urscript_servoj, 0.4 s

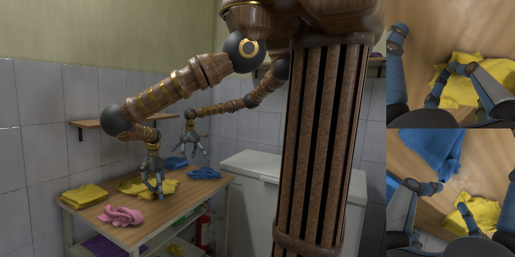R joints 55 68 -105 99 65 -79 -40, 644 -268 148, 0 0 -100, 0 100 0, 52, tips 0 -36 179, 146 0 158, 0 36 179, -146 0 158. L joints 35 63 -110 93 -120 74 131, 613 89 69, 0 0 -100, 44 90 0, 1, tips 0 9 179, 115 0 177, 0 -12 180, -129 0 171. Torso joints 527. Base. Camera -196 890 592, 57 -81 -17, -82 -58 3
servoj([0.9541, 1.1840, -1.8384, 1.7319, 1.1378, -1.3822, -0.6989]) # right
rq_move(187) # right
set_thumb([0.000, -0.036, 0.179]) # right
set_index([0.146, 0.000, 0.158]) # right
set_middle([0.000, 0.036, 0.179]) # right
set_ring([-0.146, 0.000, 0.158]) # right
servoj([0.6190, 1.0910, -1.9126, 1.6279, -2.0966, 1.2965, 2.2841]) # left
rq_move(254) # left
set_thumb([0.000, 0.009, 0.179]) # left
set_index([0.115, 0.000, 0.177]) # left
set_middle([0.000, -0.012, 0.180]) # left
set_ring([-0.129, 0.000, 0.171]) # left
set_torso([0.527])
set_base([0.000, 0.000, 0.0000])

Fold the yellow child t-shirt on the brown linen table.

set_index([0.146, 0.000, 0.157]) # right
servoj([0.6207, 1.1374, -1.8720, 1.6879, -2.0517, 1.3528, 2.3047]) # left
rq_move(255) # left
set_thumb([0.000, 0.000, 0.175]) # left
set_middle([0.000, 0.002, 0.173]) # left
set_ring([-0.130, 0.000, 0.170]) # left
set_base([0.000, 0.000, 0.0001])
